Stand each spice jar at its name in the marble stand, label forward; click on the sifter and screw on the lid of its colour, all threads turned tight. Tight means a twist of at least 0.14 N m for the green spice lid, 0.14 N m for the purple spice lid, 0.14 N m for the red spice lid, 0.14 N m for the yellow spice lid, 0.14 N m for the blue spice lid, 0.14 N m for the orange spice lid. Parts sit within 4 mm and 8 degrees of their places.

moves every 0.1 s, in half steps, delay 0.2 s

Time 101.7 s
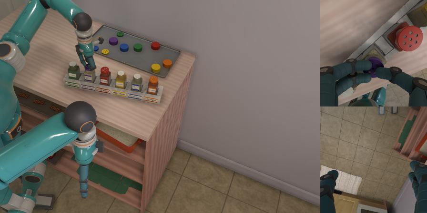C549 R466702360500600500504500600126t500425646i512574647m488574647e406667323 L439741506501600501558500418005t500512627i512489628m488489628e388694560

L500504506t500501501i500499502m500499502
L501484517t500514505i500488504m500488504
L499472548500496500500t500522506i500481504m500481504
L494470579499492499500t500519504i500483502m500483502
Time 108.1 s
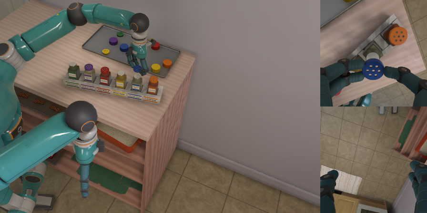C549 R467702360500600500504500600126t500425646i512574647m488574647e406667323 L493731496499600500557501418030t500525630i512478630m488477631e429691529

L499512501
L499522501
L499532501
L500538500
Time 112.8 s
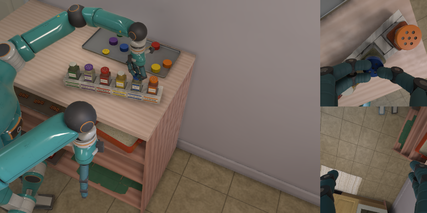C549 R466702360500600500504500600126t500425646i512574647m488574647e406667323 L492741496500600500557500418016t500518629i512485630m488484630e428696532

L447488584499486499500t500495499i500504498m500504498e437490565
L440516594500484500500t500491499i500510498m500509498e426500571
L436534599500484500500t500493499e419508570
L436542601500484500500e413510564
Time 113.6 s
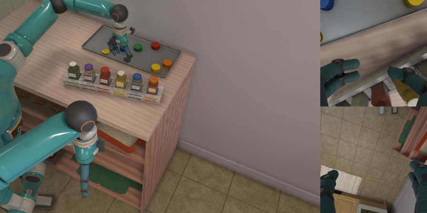C549 R466702360500600500504500600126t500425646i512574647m488574647e405667323 L470744531501600500573500431045t500531629i512470631m488469631e400695556

L437540597500484500500
L442538588500484500500
L456530568500488500500
L471518546500492500500
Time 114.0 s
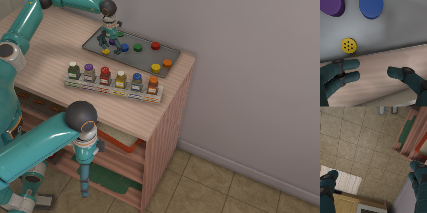C549 R466702360500600500504500600126t500425646i512574647m488574647e405667323 L455753553500600500581500441043t500531629i512470631m488470631e381696562

L487510523
hold
hold
hold
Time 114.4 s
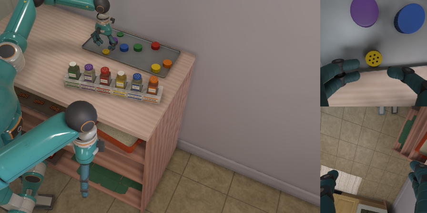C549 R466702360500600500504500600126t500425646i512574647m488574647e405667323 L448758564500600500584500446043t500531629i512470631m488470631e374695563

hold
L503510500
L504524501
L504536501
L503542500501500501500
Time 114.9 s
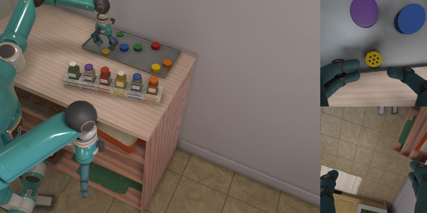C549 R466702360500600500504500600126t500425646i512574647m488574647e405667323 L448759564500600500584500446043t500531629i512470631m488470631e374695563

L500536500
L500524500
L500512500
hold
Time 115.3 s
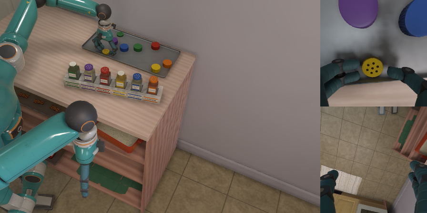C549 R467702360500600500504500600126t500425646i512574647m488574647e405667323 L449767564499600501584501446043t500531629i512470631m488470631e376696563

hold
Lt500495500i500504500m500504500
Li500505500m500505500
Lt500495500
Li500505500m500505500
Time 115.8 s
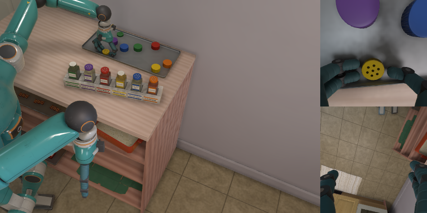C549 R466702360500600500504500600126t500425646i512574647m488574647e405667323 L449768564499600501584501446042t500530629i512471630m488471630e376696563

Lt500498500i500505500m500504500
Lt500498500m500504500
Lt500502500i500500501m500500501
Lt500499499i500502499m500502499
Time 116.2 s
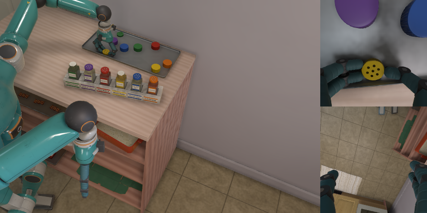C549 R466702360500600500504500600126t500425646i512574647m488574647e405667323 L449768564500600501584501446032t500525629i512476630m488476630e376696563

Lt500495497i500504498m500504498
Lt500492497i500506498m500506498
L500502500
Lt500492497i500507498m500507498
hold
Lt500491497i500508498
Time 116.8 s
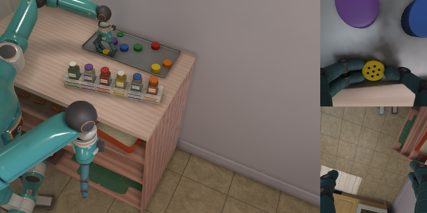C549 R466702360500600500504500600126t500425646i512574647m488574647e405667323 L449768564499600501584501446029t500525628i512478630m488478630e376696563

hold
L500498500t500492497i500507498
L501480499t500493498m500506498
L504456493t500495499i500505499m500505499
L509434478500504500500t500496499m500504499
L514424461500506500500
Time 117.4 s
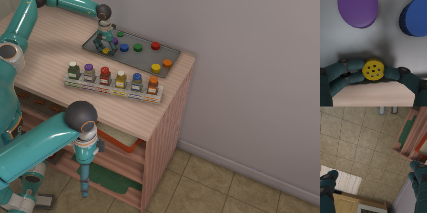C549 R467702360500600500504500600126t500425646i512574647m488574647e405667323 L449765564499600501584501446029t500524629i512478630m488478630e376696563

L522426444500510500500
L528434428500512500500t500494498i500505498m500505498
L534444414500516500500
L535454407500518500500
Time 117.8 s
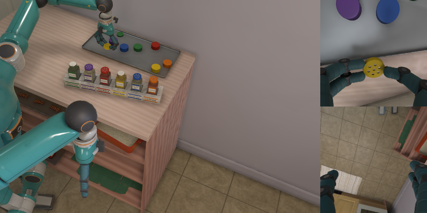C549 R466702360500600500504500600126t500425646i512574647m488574647e405667323 L453749554500600501581501441029t500525629i512478631m488479630e378695562

L539460399500518500500e567496478
L543466392500518500500e575490469
L544468388500518500500
L541472391499518501500
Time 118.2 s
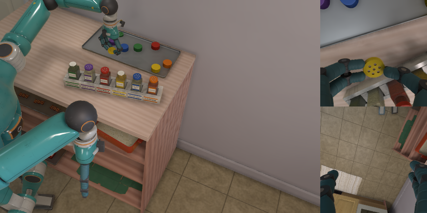C549 R466702360500600500504500600126t500425646i512574647m488574647e405667323 L462739532500600501572501431029t500525630i512478631m488479630e391695559

L540474395497518500500
L537476401499518499500
L528480425500514500500
L518488451500508500500
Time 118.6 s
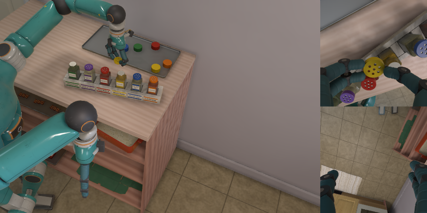C549 R467702360500600500504500600126t500425646i512574647m488574647e406667323 L471733509500600501562500422029t500525630i512478631m488479630e409693550

L509494476499504499500
hold
hold
hold
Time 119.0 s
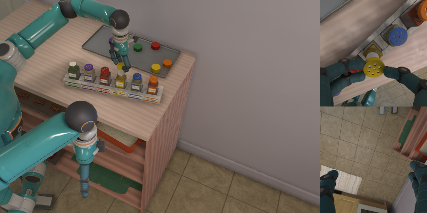C549 R467702360500600500504500600126t500425646i512574647m488574647e406667323 L475731499500600501557500418029t500525630i512478631m488479630e417692542

hold
L499510501493500502500
L499520504487500505500e488506513
L497530506490500505500e489506512
L499534501
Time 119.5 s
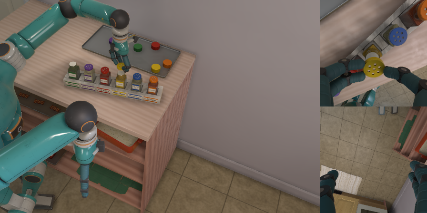C549 R466702360500600500504500600126t500425646i512574647m488574647e405667323 L475731499500600498557499418029t500525630i512478631m488479630e417693543

L500534500
L500528500
L500522500
L500516500
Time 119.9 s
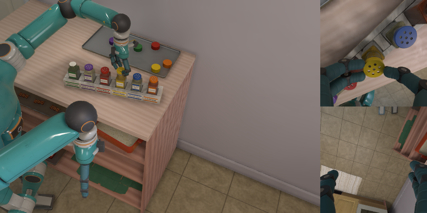C549 R467702360500600500504500600126t500425646i512574647m488574647e405667323 L474738500498600494557496418029t500525630i512478631m488479630e416694545

hold
hold
L500502500t500496498i500504498m500503499
L500498500t500499500i500502500m500501500
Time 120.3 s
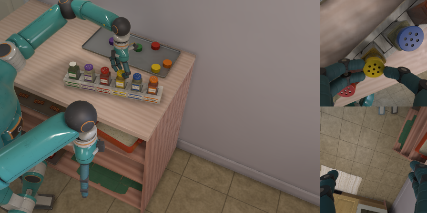C549 R466702360500600500504500600126t500425646i512574647m488574647e406667323 L474741500498600494557496418029t500525630i512478631m488479630e415695546

L500494500t500501500i500499500m500499500
L500490500501500499500t500502500i500497500m500498500
L501488499507500498500t500504500i500496500m500496500
L501488499511500497500t500504500i500495500m500494500
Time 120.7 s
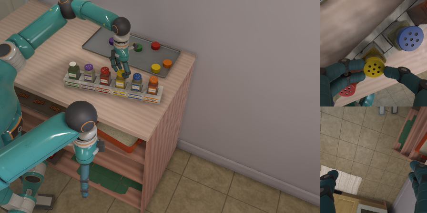C549 R467702360500600500504500600126t500425646i512574647m488574647e406667323 L474741500498600494557496418029t500525630i512478631m488479631e415695545

L501492499510500498500
Lt500501500
hold
hold
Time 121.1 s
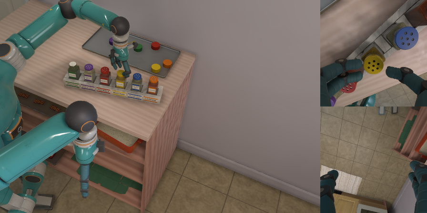C549 R466702360500600500504500600126t500425646i512574647m488574647e406667323 L475739500500600500557500418038t500529630i512473631m488474631e417694544

L500502500t500493500i500505500m500504500
Lt500486500i500512500m500512500
L500504500i500512500m500512500
Lt500491500i500511500m500511500
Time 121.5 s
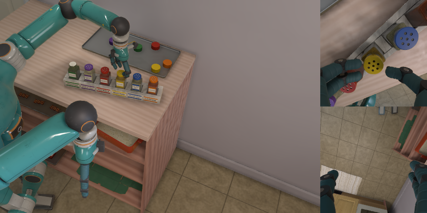C549 R466702360500600500504500600126t500425646i512574647m488574647e406667323 L475739500500600501557501418034t500526630i512474631m488474631e417694544

L499504501t500495500m500505500
Lt500505499i500502499m500502499
L500502500t500497495i500508495m500508496
L500502500t500500499i500501499m500501499
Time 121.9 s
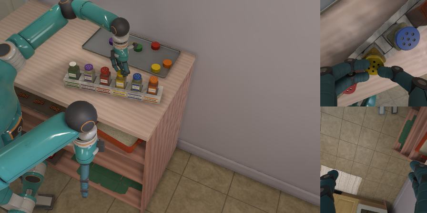C549 R467702360500600500504500600126t500425646i512574647m488574647e406667323 L474740500500600501557501418011t500514630i512486631m488486631e417694544

L500506500t500492496i500506497m500506497
L500508500t500499502i500497502m500498502
L500510500t500496499i500502500m500503500
L500512500t500502503i500497502m500497502
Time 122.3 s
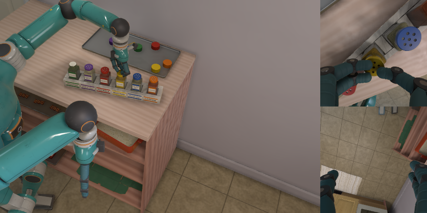C549 R466702360500600500504500600126t500425646i512574647m488574647e406667323 L474740500500600501557501418004t500512627i512491628m488490628e417695544

L500518500i500497502m500497502
L500522500500500500500t500503503i500496503m500496503
L500526500i500496503m500496503
L501528501t500504504i500495504m500495504
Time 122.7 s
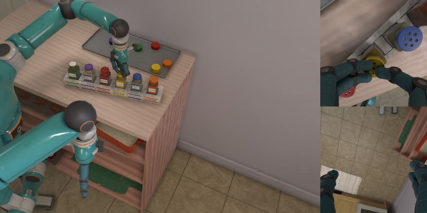C549 R466702360500600500504500600126t500425646i512574647m488574647e406667323 L474741500501600501557500418004t500511627i512490628m488490628e416695545

Lt500505505
Li500494505m500494505
Lt500506506i500494506m500494506
Lt500507506
L501526501t500513506i500488506m500488506
L500510506500494503500t500524505i500477505m500477505
L499490518500484503500t500532504i500469504m500469505
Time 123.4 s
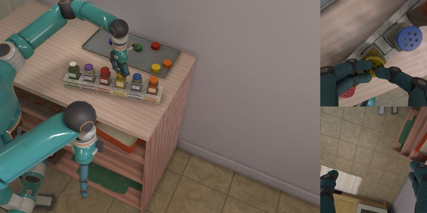C549 R466702360500600500504500600126t500425646i512574647m488574647e406667323 L475741500501600500557500418004t500511627i512490628m488490628e416695545

L496478548501458501500t500529502i500470502m500471502
L493470572500432500500t500520500i500490499m500490499
L491480590500414500500t500497499i500505498m500505498e456492530
L489498597500406500500t500488499i500510498m500510498e452494532
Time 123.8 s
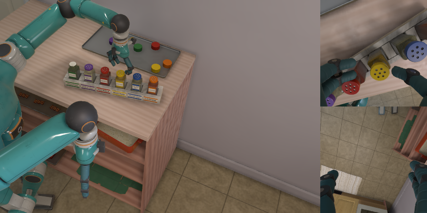C549 R467702360500600500504500600126t500425646i512574647m488574647e406667323 L474738507500600501575501433064t500542631i512460633m488461633e414695546

L491512601500404500500t500487499i500508499m500508499
L491520601500404500500
L491526601500402500500t500497499
L490526599500402500500
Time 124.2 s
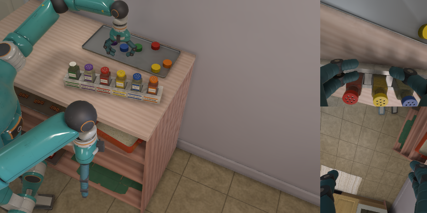C549 R466702360500600500504500600126t500425646i512574647m488574647e405666323 L471738528500600500600500499047t500533630i512469631m488469631e404694553

L490528599501402501500t500499500
L491528601501404501500
L490528602501404501500
L491528601501402499500
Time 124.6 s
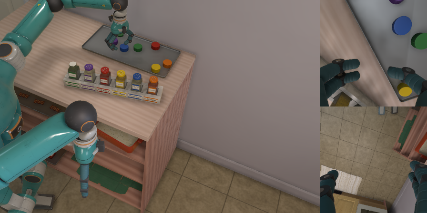C549 R466702360500600500504500600126t500425646i512574647m488574647e405667323 L469744550499600500574501567044t500531629i512470631m488470631e396696557

L490528599501402499500
L490528599500404500500
L491528601500404500500
L492528599501404501500e522506491
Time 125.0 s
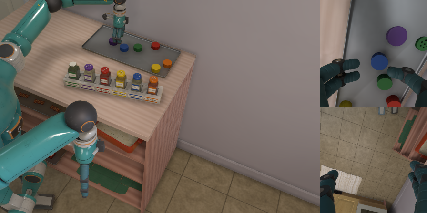C549 R466702360500600500504500600126t500425646i512574647m488574647e405667323 L466750573499600500509500600044t500531630i512470631m488470631e393698559

L491528595503406500500
L492524588503412500500
L493520570501432501500
L496512548501456499500
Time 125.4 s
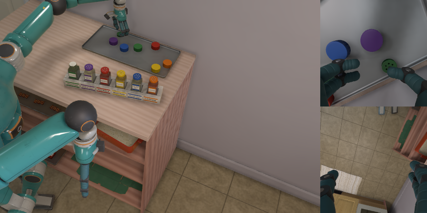C549 R466702360500600500504500600126t500425646i512574647m488574647e405666322 L464756594499600499440500580044t500531630i512470631m488470631e398700558

L498506526501478499500
hold
hold
hold
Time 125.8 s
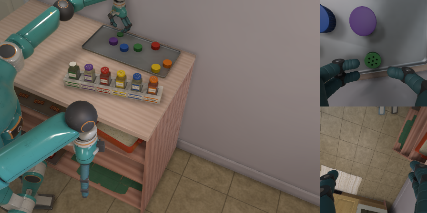C549 R467702360500600500504500600126t500425646i512574647m488574647e405666322 L463759602500600499419500559044t500531630i512470631m488470631e407704554

L501512501
L501524501
L501536501
L501540501
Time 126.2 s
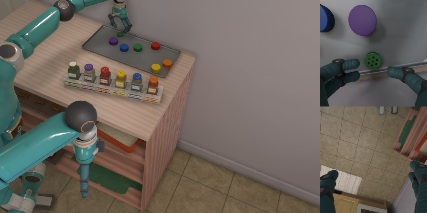C549 R466702360500600500504500600126t500425646i512574647m488574647e405666322 L463760603499600499420500559044t500531630i512470631m488470631e407705554

L501536501
L500526500
L500512500
hold
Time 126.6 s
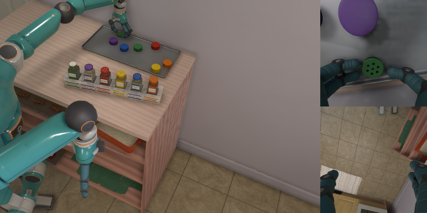C549 R467702360500600500504500600126t500425646i512574647m488574647e405666322 L463768603499600499420500560044t500531630i512470631m488470631e407708555

hold
Lt500495500i500504500m500504500
Li500505500m500505500
Lt500495500
Lt500497500i500505500m500505500
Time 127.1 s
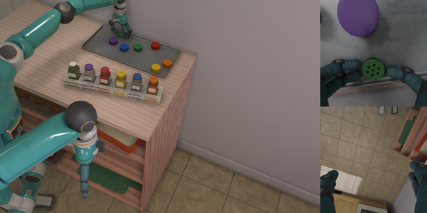C549 R466702360500600500504500600126t500425646i512574647m488574647e405666322 L463769603500600499420500560040t500529629i512472630m488472630e407708555

Li500505500m500505500
Lt500498500
Lt500503500i500499500m500504500
Lt500500499i500501500m500501500
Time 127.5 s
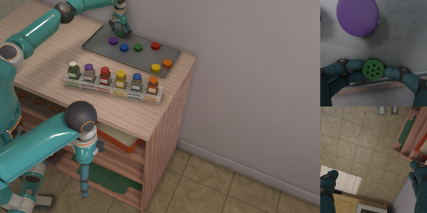C549 R466702360500600500504500600126t500425646i512574647m488574647e405666322 L463769603500600499420500560031t500525629i512477630m488477630e407708555

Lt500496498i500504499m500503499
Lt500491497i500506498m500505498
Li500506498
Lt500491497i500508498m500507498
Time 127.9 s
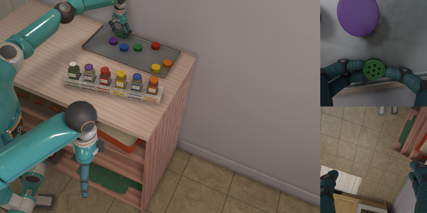C549 R466702360500600500504500600126t500425646i512574647m488574647e405666322 L463769603500600499420500560030t500525628i512478630m488479630e407708555

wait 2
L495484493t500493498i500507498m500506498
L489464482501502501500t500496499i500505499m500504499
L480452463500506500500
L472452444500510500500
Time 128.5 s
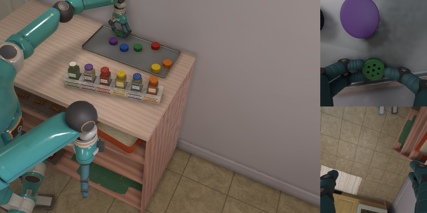C549 R467702360500600500504500600126t500425646i512574647m488574647e405666322 L463766602499600500420500560029t500524629i512478630m488479630e405707556

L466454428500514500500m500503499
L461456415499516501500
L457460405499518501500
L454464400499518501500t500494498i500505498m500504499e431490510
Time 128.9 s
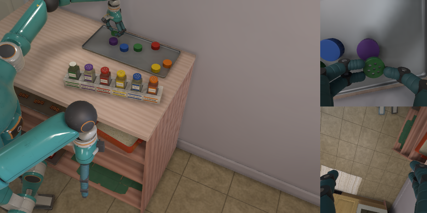C549 R466702360500600500504500600126t500425646i512574647m488574647e405666322 L457756589500600501425499566029t500525629i512478630m488480630e390699561

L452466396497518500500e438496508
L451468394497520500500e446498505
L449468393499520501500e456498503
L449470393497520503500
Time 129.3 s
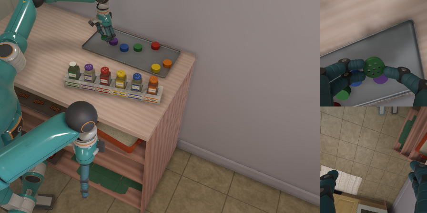C549 R466702360500600500504500600126t500425646i512574647m488574647e406667323 L447747567500600502435499576028t500524630i512478630m488480630e374696563

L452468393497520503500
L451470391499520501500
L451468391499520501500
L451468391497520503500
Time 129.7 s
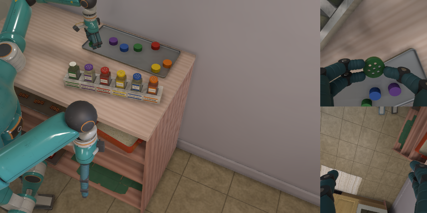C549 R466702360500600500504500600126t500425646i512574647m488574647e405667323 L436741543500600502447498585028t500524630i512478630m488480630e366695563

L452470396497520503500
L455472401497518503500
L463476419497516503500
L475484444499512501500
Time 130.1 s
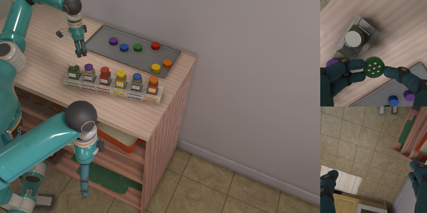C549 R466702360500600500504500600126t500425646i512574647m488574647e405667323 L425734521501600503460498591028t500525630i512478630m488480630e367694563

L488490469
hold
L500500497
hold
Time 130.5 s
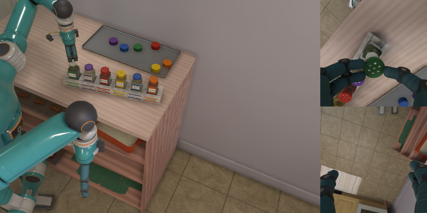C549 R467702360500600500504500600126t500425646i512574647m488574647e405667323 L421731510501600502466498594028t500525630i512478630m488480630e372693562

hold
L501508499500500503500
L503520497502500504500
L503530497
L503534500501500501500
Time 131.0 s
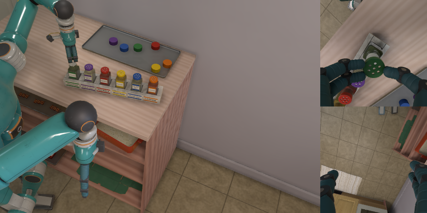C549 R466702360500600500504500600126t500425646i512574647m488574647e405667323 L421732510499600502466498594028t500525630i512478630m488480630e373693562

L500532500
L500526500
L500520500
L500514500
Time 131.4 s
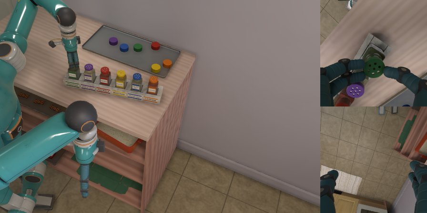C549 R466702360500600500504500600126t500425646i512574647m488574647e405667323 L421739510498600503466496594028t500525630i512478630m488480630e373693562

L500508500
hold
hold
L500500500t500497499i500503499m500502499
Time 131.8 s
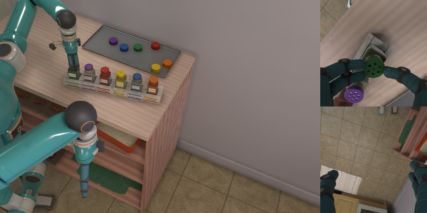C549 R466702360500600500504500600126t500425646i512574647m488574647e405667323 L421741510498600503466496594028t500524629i512478630m488479631e373693562

L500498500t500500501i500501500m500501500
L500494500t500502500i500498500m500498500
L500490500t500503500i500497500m500497500
L499488501497500497500t500505499i500495500m500495500e494508503
